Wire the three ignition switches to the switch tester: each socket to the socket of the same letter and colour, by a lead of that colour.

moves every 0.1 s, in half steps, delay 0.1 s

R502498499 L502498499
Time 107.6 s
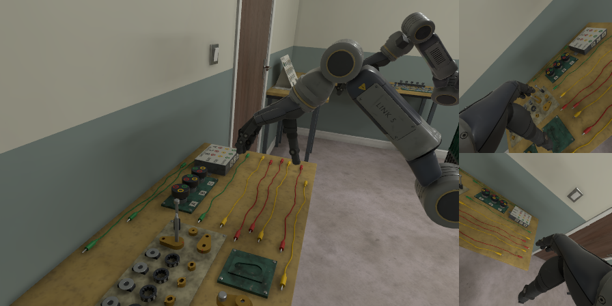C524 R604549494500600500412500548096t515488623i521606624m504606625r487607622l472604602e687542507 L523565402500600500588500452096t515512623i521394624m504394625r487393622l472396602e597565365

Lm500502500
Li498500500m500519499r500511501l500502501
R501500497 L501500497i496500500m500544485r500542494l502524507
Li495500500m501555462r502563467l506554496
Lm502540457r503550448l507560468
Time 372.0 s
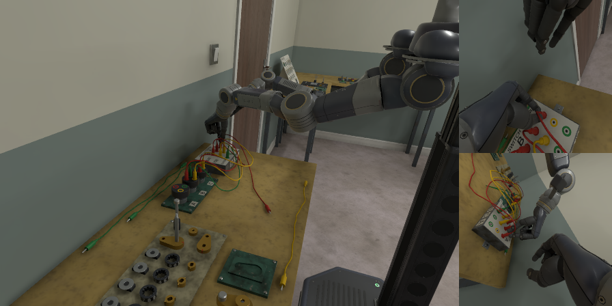C524 R502594571441580500455467417008t515530625i515563625m507543574r490540566l479539560e609581564 L494613542512599501560494420000t513464626i516448626m506456564r490459558l478459552e551557458

Li502510497r500499499
Lt503491497i501505498m500500502r500500501l500500501
Lt502500499i499495500m500500506r500502503l501502503
Lt502506499i499490499m500501509r500502507l500500504
Lt502507499i499489499r500500504l500501503
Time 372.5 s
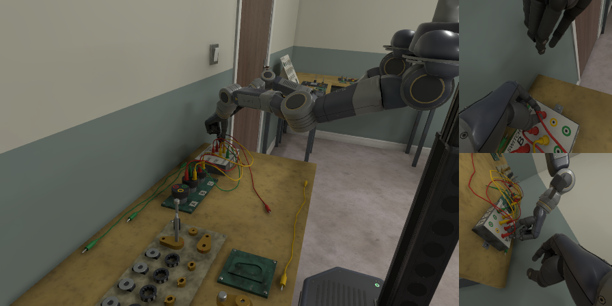C524 R502594571441580500455467417008t515530625i515563626m507543574r490540566l479539560e609581564 L494613542512599501559494420000t514465625i516445626m506456569r490460560l479461554e551557458

Li499492500r500500504l500500502
Lt500502500m500500501l500500502
Lr500500502
R503498497 L500494494l500500502
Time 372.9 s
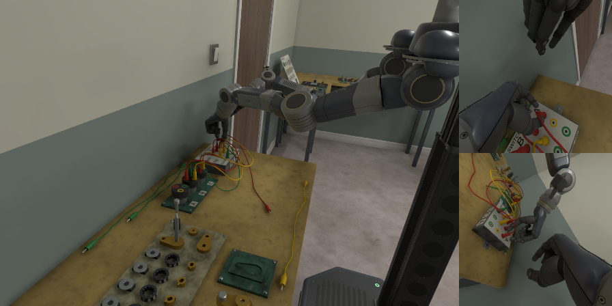C524 R502595571441580500455467417008t515530625i515563626m507543574r490540566l479539560e609581564 L494613542512599501559494420010t515471624i515436625m506457574r490460565l478460558e551556458

R510494491 L489474485
R519490482 L482448474
R525486473 L489426464500494500500
R529486470 L504418451500488500500l501500501
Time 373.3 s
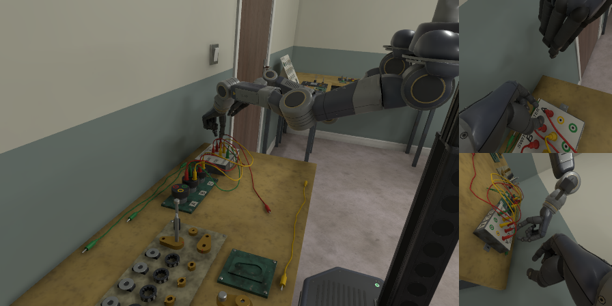C524 R506593568441580500455467417008t515530625i515563626m507543574r490540566l479539560e611583562 L491603537511599501561494421009t515470624i515436625m506457574r490460566l478461559e548554454

R531484470 L521442431499478502500
R532484467 L533474415499470502500e492530406
R533482465 L537494409498466501500
R536482466 L537506409496464501500
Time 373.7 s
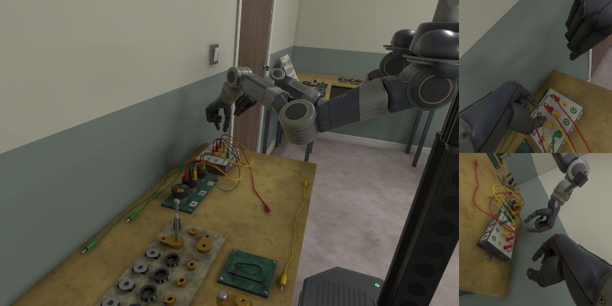C524 R512590562440580500455467417008t515530625i515563626m507543574r490540566l479539560e615587560 L495595523509600503574495433009t515470624i515436625m506457574r490460566l479461560e546558438

R538482466 L538512413496464501500
R537482464501500502500 L537512416497464503500
R537482464 L536512418497464503500
R537482464 L534512419496462501500e527530452
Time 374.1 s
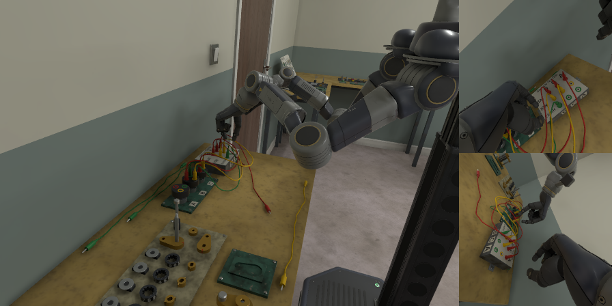C524 R520586554440580501455467417008t515530625i515563625m507543574r490540566l479539560e621592556 L504597502505600503591497459009t515470624i515436625m506457574r490460566l479461560e553570419

R537482464 L532512419496462501500e528528456
R536482466 L532514419496464501500e534530460
R536482466 L534514421496464501500e537530464
R538482466 L536512418496462501500e540530467
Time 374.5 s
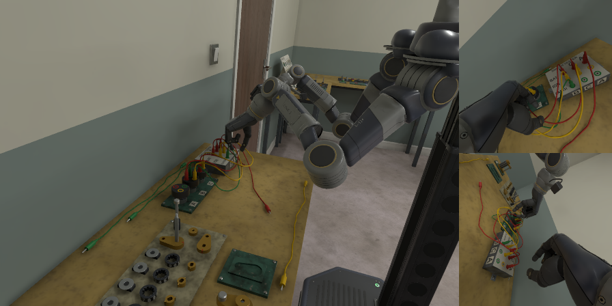C524 R528582546440580501455467417008t515530625i515563626m507543574r490540566l479539560e625595552 L511600484503600503599498486009t515470624i515436625m506457574r490460566l479461560e561577409

R536482466 L535514416497462503500e545532468
R534484467 L536514414497464503500e548530466
R531486470502500499500 L539514409496464501500
R527486473 L540514404496464501500
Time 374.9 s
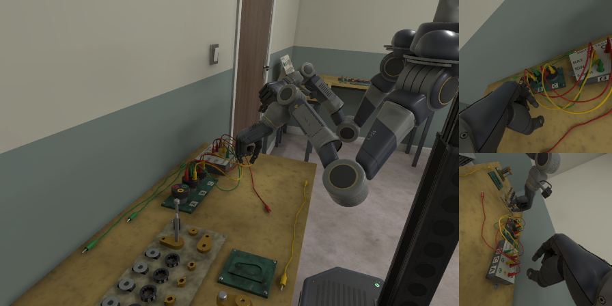C524 R535578539440580502455468416008t515530625i515563626m507543574r490540566l479539560e628597550 L518602464499600502599500515009t515470624i515436625m506457574r490460566l479461560e573584401

R525488478 L537514409496470501500
R521490481 L533514417496480501500e565518466
R518492484 L528512433498488499500
R515492487 L522508449
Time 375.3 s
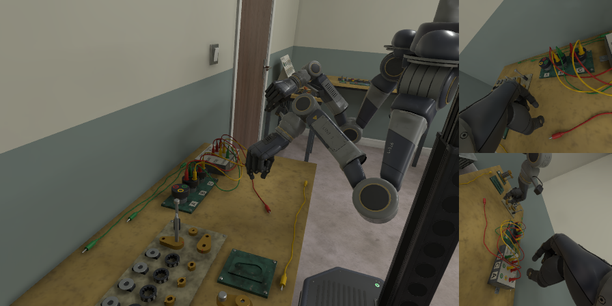C524 R540576534440580502455468416008t515530625i515563625m507543574r490540566l479539560e630598548 L525605446498600500595502531009t515470624i515436625m506457574r490460566l479461560e588589394

R508496493 L514504471
hold
R502500501
hold
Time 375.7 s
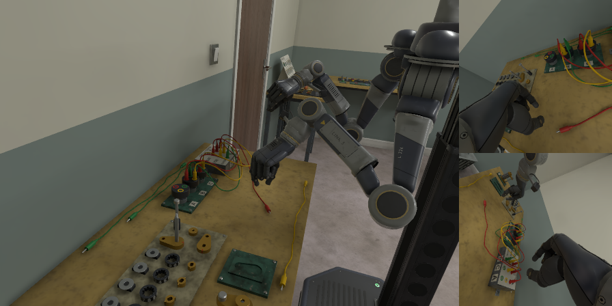C524 R541576533440580502455468416008t515530625i515563626m507543574r490540566l479539560e630599548 L527605443499600500595501532009t515470624i515436625m506457574r490460566l479461560e592590392

hold
hold
L502500499
R502500501 L500502500
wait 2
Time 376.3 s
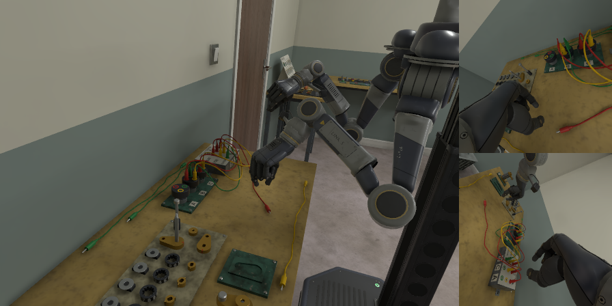C524 R541576533440580502455468416008t515530625i515563625m507543574r490540566l479539560e630599548 L527606442499600500595501532009t515470624i515436625m506457574r490460566l479461560e592590392

R502498501
hold
L507506502500502500500
L515528508500508500500
L524552511499512502500e547508490
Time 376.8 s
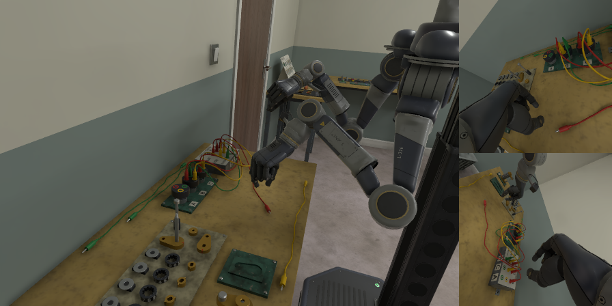C524 R541576534440580502455468416008t515530625i515563626m507543574r490540566l479539560e630599548 L528609443499600500596501529009t515470624i515436625m506457574r490460566l479461560e595591392

L531568513499516502500e554500479
L531572513500516500500e547494475
L524568511
L515556508500502500500
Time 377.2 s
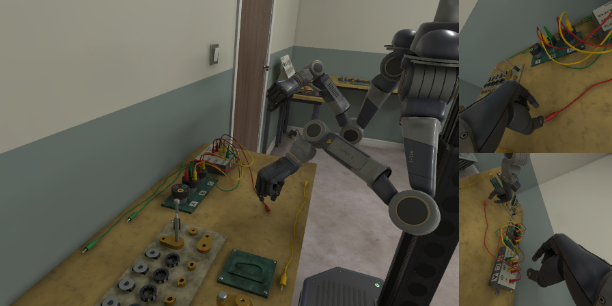C524 R541576534440580502455468416008t515530625i515563625m507543574r490540566l479539560e630598548 L534624446498600499598502520009t515470624i515436625m506457574r490460566l479461560e605590388

L507542504
L504526501
hold
hold
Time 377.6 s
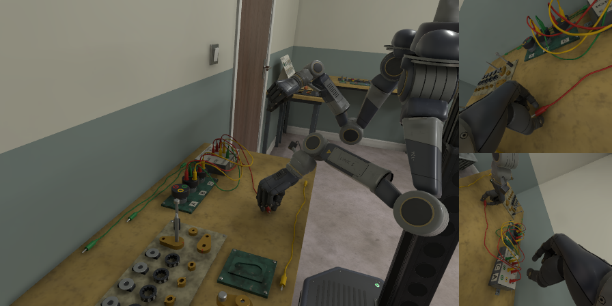C524 R541576534440580502455468416008t515530625i515563626m507543574r490540566l479539560e630598548 L534630447498600500598502520009t515470624i515436625m506457574r490460566l479461560e606590387

hold
R502500499 Lt500498500i500503500
Lt500496500i500505500
Li500505500
Lt500495500i501505500
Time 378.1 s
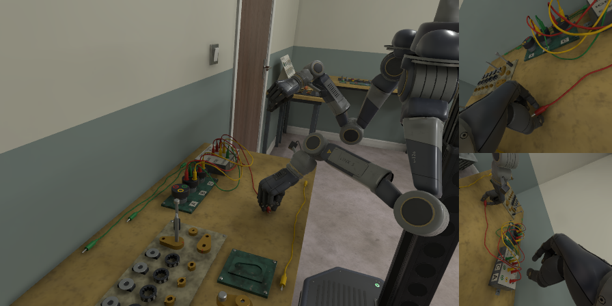C524 R541576534440580502455468416008t515530625i515563626m507543574r490540566l479539560e630598548 L535630447498600500598502519005t515468625i515440626m506457574r490460566l479461560e606590387

L499504498t500495500i501505500
Lt500494500i501506500
Lt500493500i500503500
Lt501494498i501504498l500500499
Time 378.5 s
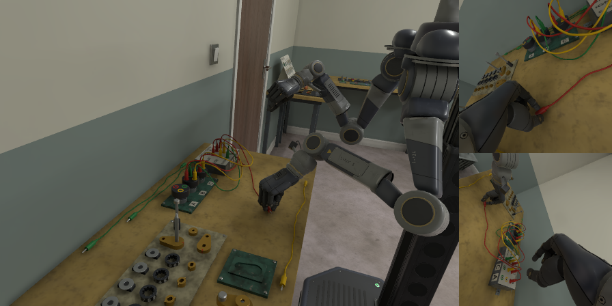C524 R541576534440580502455468416008t515530625i515563626m507543574r490540566l479539560e630598548 L535630447498600500598502519002t515466626i516443626m506457574r490460566l479461560e606590387

Lt501490496i501509496m500500498r500500498l500500498
Lt501487495i502512495m500500497r500500497l500500497
Lm500500497
L501502498m500500497r500500497l501500498
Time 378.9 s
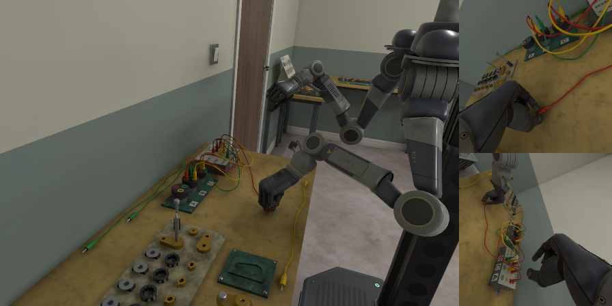C524 R541576534440580502455468416008t515530625i515563626m507543574r490540566l479539560e630598548 L534630447498600500598502519000t515466625i516445625m506456572r490460563l479460557e606590387

L501500498m500500497r500500497l501499498
R499498496 L502482499m500500497l501499498
R495496491 L502458499m500500497r500500497l500500498
R494494487 L503436503504506501500
R491492484 L502428506509512501500t502487496m500500497r499499497l500500498
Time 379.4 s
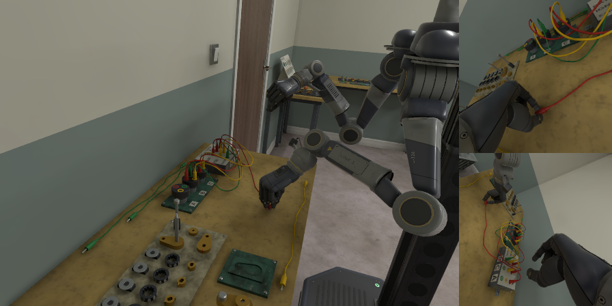C524 R540575532440580502455468416008t515530625i515563626m507543574r490540566l479539560e629598548 L535624447498600500598502519000t514465624i516445625m506456567r491460560l479460554e605590387

R488492481 L500432506515518502500
R485492479 L499442509523524499500m500500497l500499498
R485490477 L496452514525526499500
R484490474 L495458516525528499500m500499498r500499499
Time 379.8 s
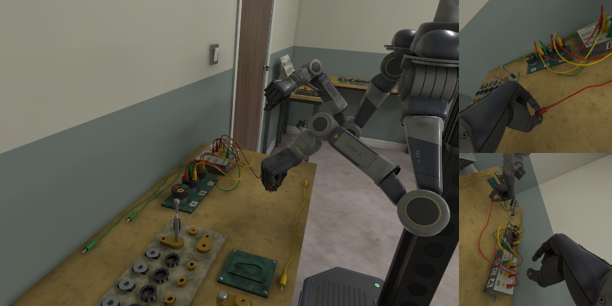C524 R537574528440580502455468416008t515530625i515563626m507543574r490540566l479539560e626597548 L534610449499599514600500504000t514465624i516445625m507456564r490459557l479459552e605587383

R481490472 L494462521525528501500
R479488471 L494466523525528501500
R478488469498500501500 L495468525527528498500t503487496r500499499l500499499
R478488469 L493472525527528498500
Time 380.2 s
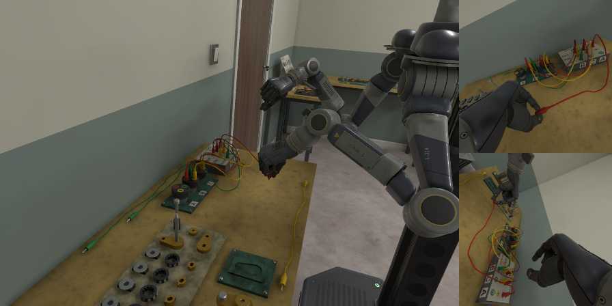C524 R532571522440580502455468416008t515530625i515563626m507543574r490540566l479539560e621595549 L532602455505595532598501482001t514465624i516445625m507455563r490458557l478459552e605583379

R478488469 L492476528525528501500
R480490468500500500500 L492478530525526501500
R480490468 L493480531527528500500
R480492468 L491482532527528500500
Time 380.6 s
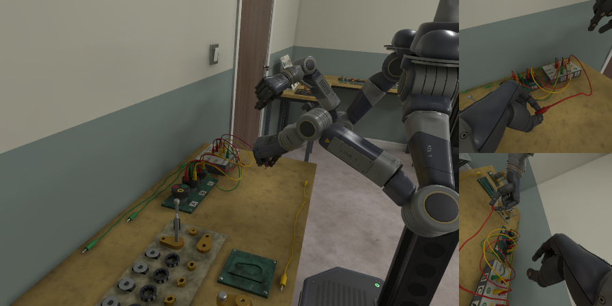C524 R527570515440580501455468417008t515530625i515563626m507543574r490540566l479539560e616593548 L531597460512588546593505465001t515465624i516445625m507455563r490458556l478458551e603582378

R482494468 L489484533525526499500
R482496468 L490486535525528499500
R484500467 L490486536527528500500
R488502468 L490488536527528500500
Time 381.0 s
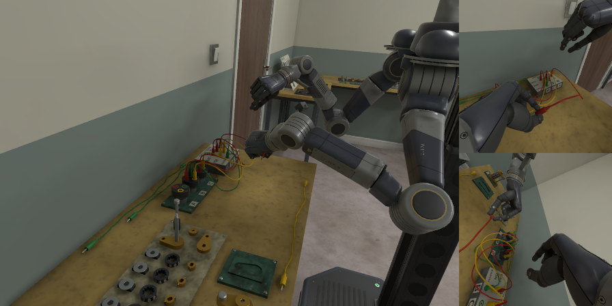C524 R521568507440580501455468417008t515530625i515563626m507543574r490540566l479539560e611590547 L528593469526576559582515445001t515465624i516445625m507455563r490458556l478458551e595583381

R494506473 L491488538525528501500
R497510476 L491488540525526501500
R502516480 L489488541525526499500
R506518486 L489488541525528499500
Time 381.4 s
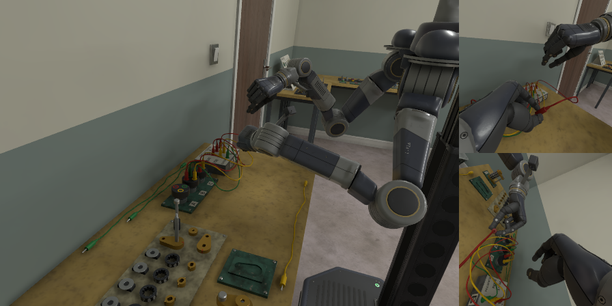C524 R520571501440580501455468417008t515530625i515563626m507543574r490540566l479539560e610590544 L526590478539564566570527433001t515465624i516445625m507455563r490458556l478458551e586584388

R507516489 L488486543525528501500
R510514493 L487484546525526501500
R509512495 L487486546523524499500
R508512498 L488488543519522500500
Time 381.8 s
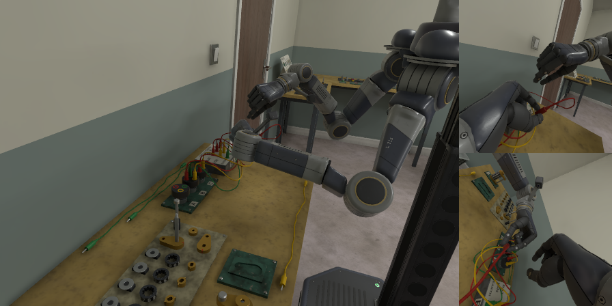C524 R521574499440580501455468417008t515530625i515563625m507543574r490540566l479539560e612592543 L523587486552552568556538427001t515465624i516445625m507455563r490458556l478458551e576583396

R506506498 L494490529513514500500e463484528
hold
hold
hold
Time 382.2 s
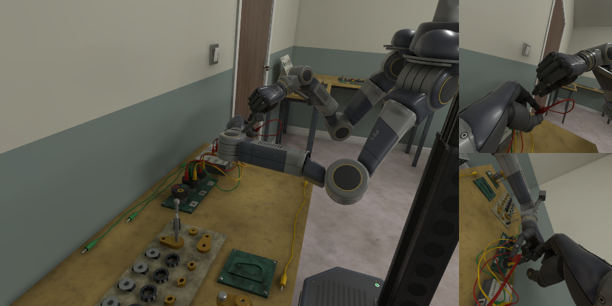C524 R521576498440580501455468417008t515530625i515563626m507543574r490540566l479539560e614593543 L521585492560545566548546425001t515465624i516445625m507455563r490458556l478458551e569581402

hold
R502500501 B503504500
B509514500
R499500498499500498500 B517527500
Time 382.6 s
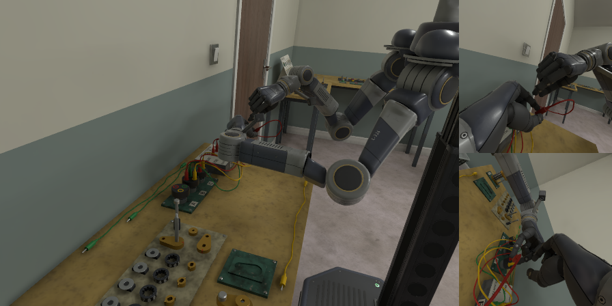C524 R521575498440580501455467417008t515530625i515563625m507543574r490540566l479539560e612593541 L521585492559546566548545425001t515465624i516445625m507455563r490458556l478458551e567581400

B524538500
B528544500
B529545501
L504498501 B526541501
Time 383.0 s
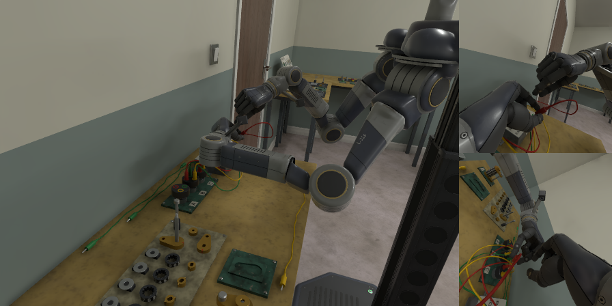C524 R506576487441581501455468417008t515530625i515563626m507543574r490540566l479539560e599593532 L507585481559546566549545425001t515465624i516445625m507455563r490458556l478458551e554581390

R510496505 B520532500
B512520500
B505507500
hold
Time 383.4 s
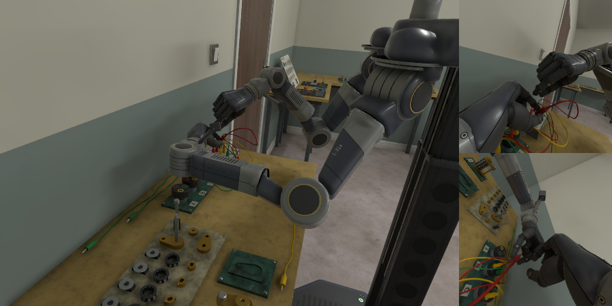C524 R492576475441581501455468417008t515530625i515563626m507543574r490540566l479539560e586593521 L492586469559545566549545425001t515465624i516445625m507455563r490458556l478458551e541581379

hold
hold
hold
hold
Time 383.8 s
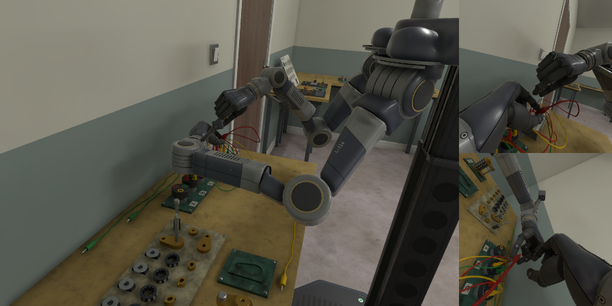C524 R494576477441580501455467417008t515530625i515563626m507543574r490540566l479539560e586593521 L494585471559546566548545425001t515465624i516445625m507455563r490458556l478458551e541581379

hold
hold
hold
hold
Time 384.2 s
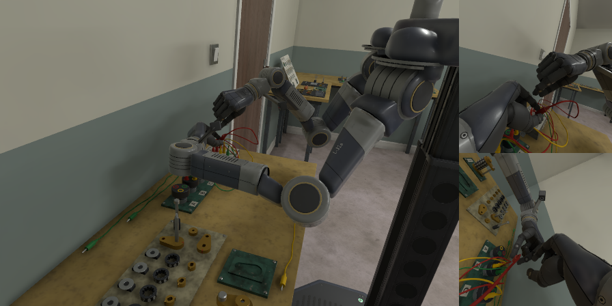C524 R493576476441581501455468417008t515530625i515563626m507543574r490540566l479539560e585593521 L493585470559546566549545425001t515465624i516445625m507455563r490458556l478458551e541581379

hold
R512506492501500504500
R523514485502502508500
R528518481502502508500
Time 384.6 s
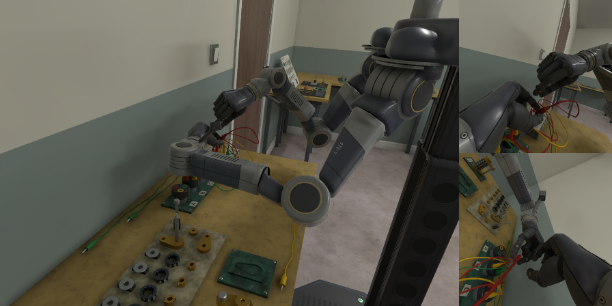C524 R494576475440580501455468417008t515530625i515563626m507543574r490540566l479539560e586593520 L493585470559546566549545425001t515465624i516445625m507455563r490458556l478458551e541581379

R528518481502502508500
R521514485
R515510489
hold
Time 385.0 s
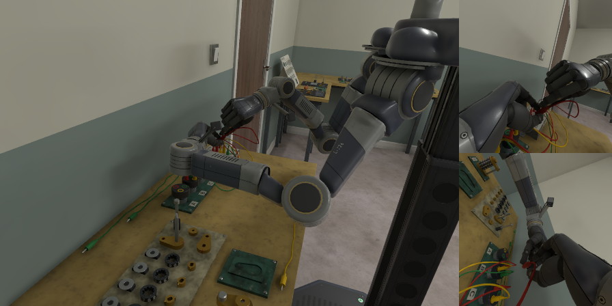C524 R499580471436577503456467417008t515530625i515563626m507543574r490540566l479539560e595598517 L493585470559546566549545425001t515465624i516445625m507455563r490458556l478458551e541581379

hold
hold
R502500501
Rt500504500i501496500
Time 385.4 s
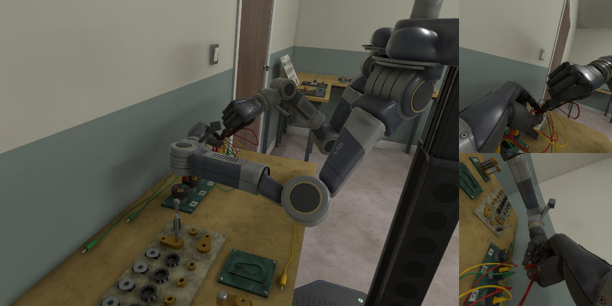C524 R499581470436577503456467417008t515530625i515563625m507543574r490540566l479539560e595598517 L493585470559546566549545425001t515465624i516445625m507455563r490458556l478458551e541581379

Rt500506500i501495500
Ri501495500
Rt499506500i500495500
Rt499505500i500495500
